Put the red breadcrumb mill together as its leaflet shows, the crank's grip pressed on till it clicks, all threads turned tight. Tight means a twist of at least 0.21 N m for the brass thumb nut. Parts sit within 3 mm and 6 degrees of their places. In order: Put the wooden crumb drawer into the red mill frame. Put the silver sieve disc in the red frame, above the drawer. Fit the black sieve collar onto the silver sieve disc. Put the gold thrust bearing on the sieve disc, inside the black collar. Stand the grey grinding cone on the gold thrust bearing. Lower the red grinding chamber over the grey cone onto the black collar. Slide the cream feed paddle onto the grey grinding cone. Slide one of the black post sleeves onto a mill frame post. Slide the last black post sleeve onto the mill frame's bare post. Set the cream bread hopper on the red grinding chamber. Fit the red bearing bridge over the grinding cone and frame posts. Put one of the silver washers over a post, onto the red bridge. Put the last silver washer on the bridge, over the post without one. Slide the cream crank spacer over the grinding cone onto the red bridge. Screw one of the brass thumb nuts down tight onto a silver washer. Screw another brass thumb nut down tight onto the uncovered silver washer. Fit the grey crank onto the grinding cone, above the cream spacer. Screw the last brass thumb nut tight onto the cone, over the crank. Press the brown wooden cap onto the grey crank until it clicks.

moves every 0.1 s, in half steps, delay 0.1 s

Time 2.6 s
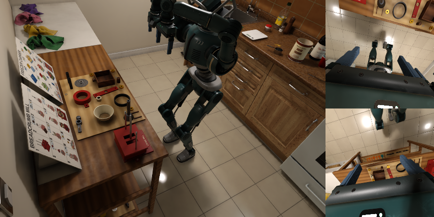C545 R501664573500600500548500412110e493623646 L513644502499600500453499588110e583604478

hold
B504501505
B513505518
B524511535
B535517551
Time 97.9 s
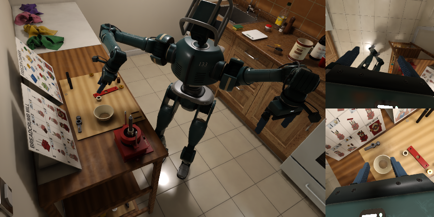C545 R431691469451587494488500599060e435651540 L611644375500600499405499469110e648622432

R406532586500518502492
R406534588500520502500
R406534586500520502500
R406534588500520504500
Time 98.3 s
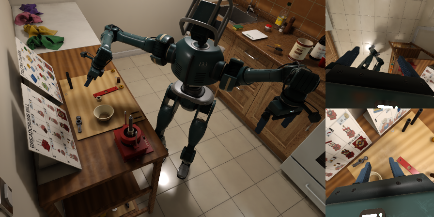C545 R411699487450587500502501600052e436661560 L611644375500600499405499469110e648622432

R406534588502518504500
R406532586500518502500
R406532586500520502493
R406532588500520502500
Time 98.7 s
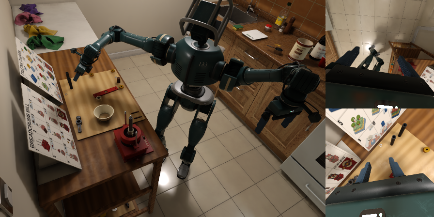C545 R390706506450586507516501599048e441668572 L611644375500600499405499469110e648622432

R410534584500518504500
R422544570500514504500
R442550552502510502500e504506502
R468546528500506502500e502508496
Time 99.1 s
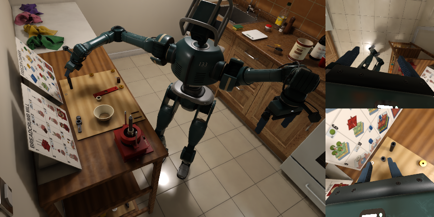C545 R373715523450585514528501596045e443669576 L611644375500600499405499469110e648622432

R490536508500502502493
R500520498
R502508498500500500500
hold
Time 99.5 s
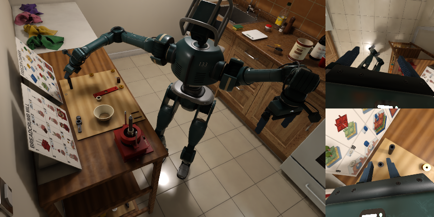C545 R370721525449585515529500596038e443670576 L611644375500600499405499469110e648622432

hold
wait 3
R500508500
R500518500498500500500
R500530502
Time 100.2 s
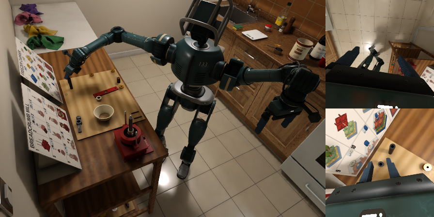C545 R370722525449585515529501596038e443670576 L611644375500600499405499469110e648622432

R500536502
R500532500
R502524500
R502512500
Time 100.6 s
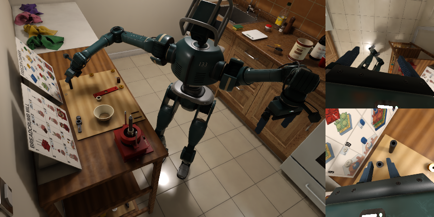C545 R370729525450585514530502596038e443670576 L611644375500600499405499469110e648622432

R500504500
hold
R500500500500500498462
hold
hold
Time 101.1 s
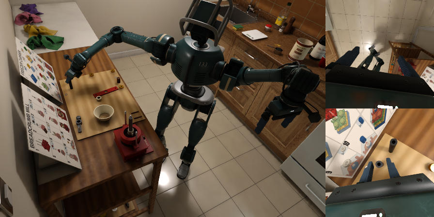C545 R370730525450585514530501596034e443670576 L611644375500600499405499469110e648622432

hold
hold
hold
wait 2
R500486500
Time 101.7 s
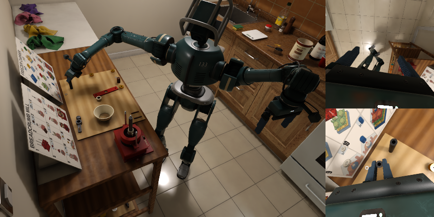C545 R370730525450586514530501596017e443670575 L611644375500600499405499469110e648622432

R500468498
R506442494
R514424484500498500500
R540426456500492500500
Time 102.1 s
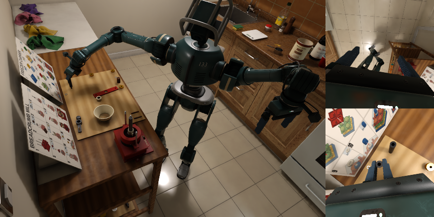C545 R371723524450586514529502596017e443670576 L611644375500600499405499469110e648622432

R566438430500488500500
R578450414500486500500
R582456410500484500500
R584458410502484498500
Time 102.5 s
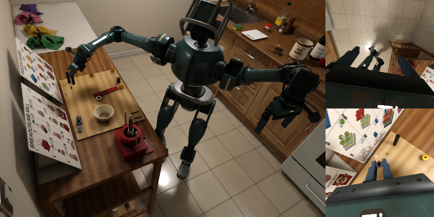C545 R383709512449585510522502598017e442669574 L611644375500600499405499469110e648622432

R584458410500484498500
R584460410500484500500
R584460410500484500500e482460438
R584458412500484498500
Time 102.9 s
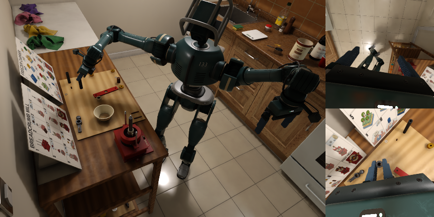C545 R401700493448585504510501600017e438664564 L611644375500600499405499469110e648622432

R584454412500484498500
R584460412500482498500
R584458410500482500500
R582458410500484500500e506446410
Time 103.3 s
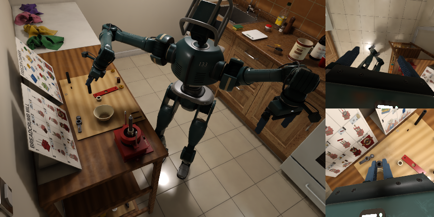C545 R419691474448585498497501600017e435654548 L611644375500600499405499469110e648622432

R584458412500484500500
R584456412500484500500
R584458412500484500500
R584458410500484500500
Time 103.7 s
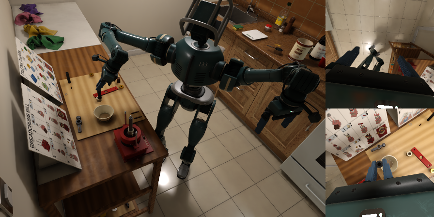C545 R437682455448585492485500599017e437644528 L611644375500600499405499469110e648622432

R584458412500484500500
R584458412500482500500e556448418
R582458412498482500500e564444426
R584454412498484500500e568456424
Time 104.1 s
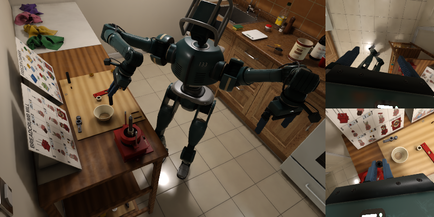C545 R456673436450585487473499596017e447635508 L611644375500600499405499469110e648622432

R584458412500484500500
R584464412500482500500
R582474416498484500500
R572502426498486500500
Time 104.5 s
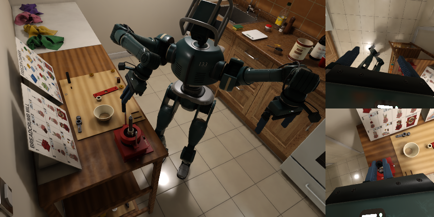C545 R474664417452586481461499592017e462628491 L611644375500600499405499469110e648622432

R556534438498488500500
R534560460498492500500
R516568480498496500500
R506558494
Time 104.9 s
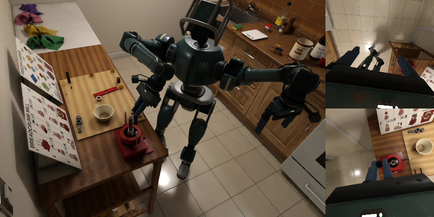C545 R487669404454585476454500589017e473631480 L611645374500600499405499469110e648622432

R502540498
R500520500
hold
hold
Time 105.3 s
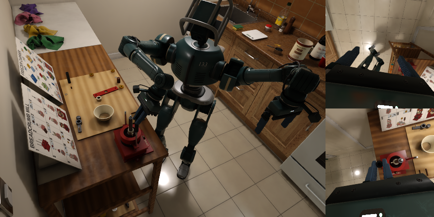C545 R488678403454585476453500588017e472635479 L611644375500600499405499469110e648622432

hold
hold
R498502502504500500500
R498504502
R500508502502500502500
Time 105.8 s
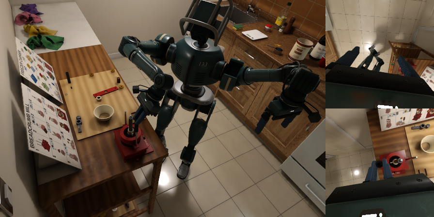C545 R487679403454586477453499588017e472635479 L611644375500600499405499469110e648622432

R500512500
R500512500
R500510500
hold
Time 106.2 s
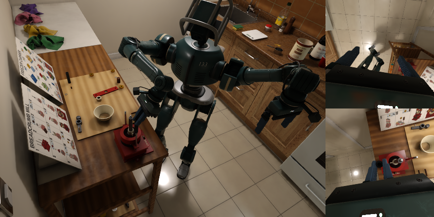C545 R487680403453585477453498589017e472635478 L611644375500600499405499469110e648622432

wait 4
R500504500
R500500500
R500498500
R502498500
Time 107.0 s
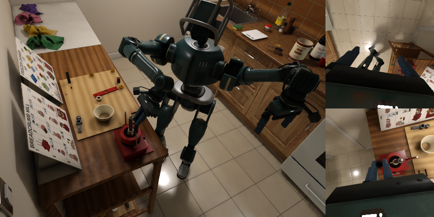C545 R487680403453585477453498589017e472635479 L611644375500600499405499469110e648622432

R502500500
R500504500
R500506500
R500508500
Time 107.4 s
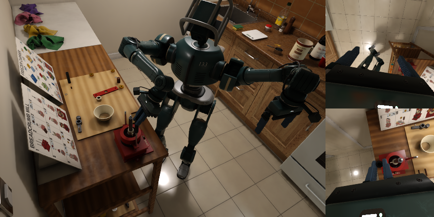C545 R488680403453585477453498588017e472635478 L611644375500600499405499469110e648622432

hold
hold
R498506498
R500504498
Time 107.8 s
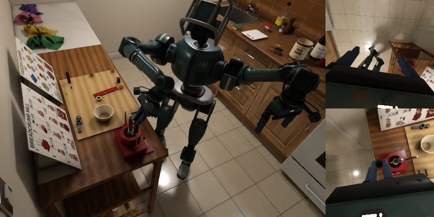C545 R488680404453585477453498589017e472635478 L611644375500600499405499469110e648622432

hold
R502504498
R502504500
hold
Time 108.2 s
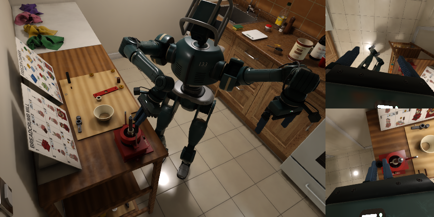C545 R488680403453585477454498589017e472636478 L611644375500600499405499469110e648622432

R500504502
hold
R498504502
R496504502
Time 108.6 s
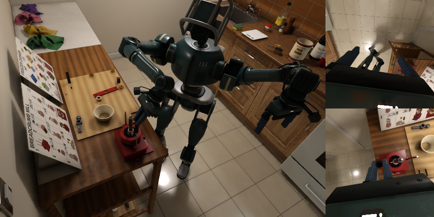C545 R488680404453585477453499588017e472635478 L611644375500600499405499469110e648622432

hold
R496504500
R496504498502500500500
R498504496
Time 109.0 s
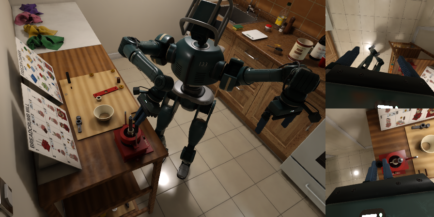C545 R487680404453585477453499588017e471636479 L611644375500600499405499469110e648622432

hold
hold
R502504498
hold
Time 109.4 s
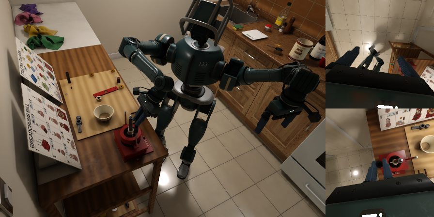C545 R487680403453585477453498588017e472636478 L611644375500600499405499469110e648622432

R504504498
R502504500
R500502502
R498502502
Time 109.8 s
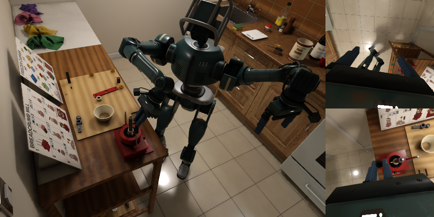C545 R488681403453585477453498588017e472636478 L611644375500600499405499469110e648622432

R498502502
hold
hold
R500514502
R500528502502500500500
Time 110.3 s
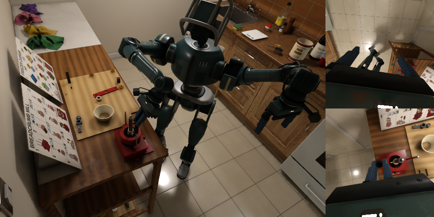C545 R488681403454585477453498588017e472636478 L611644375500600499405499469110e648622432

R500542502
R500550502
R500570502
R496576500
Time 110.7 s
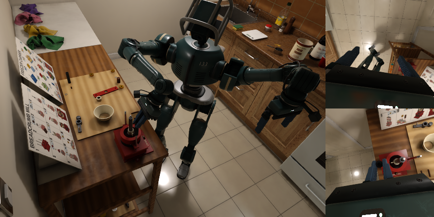C545 R488687404453585476453499588017e471638478 L611644375500600499405499469110e648622432

R498558502e498520494
R500552502
R500546502
R500540502
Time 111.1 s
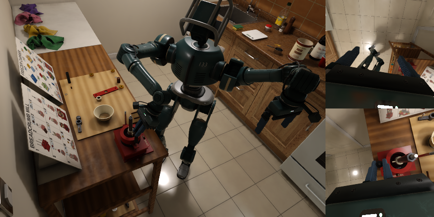C545 R488701403454586477453499588017e470644476 L611644375500600499405499469110e648623432

R500530502
R500518502
R500510502
hold
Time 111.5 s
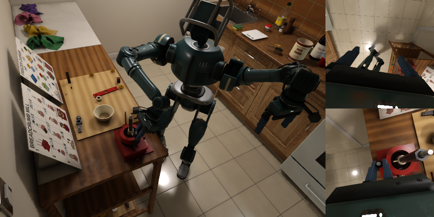C545 R488707403454586477453499588017e469647475 L611644375500600499405499469110e648622432

hold
R500502502502500502511
hold
hold
